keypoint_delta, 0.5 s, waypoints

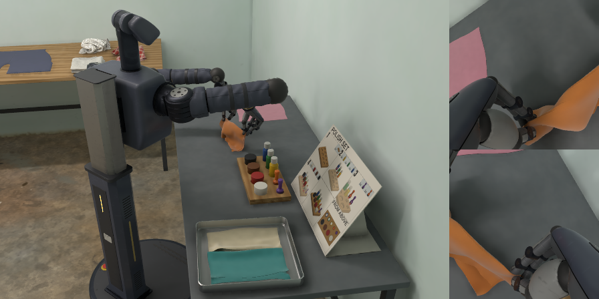R 88 980 1831, -29 94 -15, 75 33 58, 0, tips 17 33 124, 24 45 124, 6 43 124, -10 43 56, -22 42 51. L -1 996 1998, -29 94 -15, -90 -32 -30, 0, tips 15 -34 125, 25 -49 125, 8 -49 126, -10 -43 56, -22 -42 51. Base. Camera 1070, -1 50 86, 100 1 0

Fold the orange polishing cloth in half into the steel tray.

R526526514493496495492497494t500517494i496493497m499494497r500500500l500500500 L521522511491494495490496495t503475490i496511495m496512493r499500500l501501501 B500500500
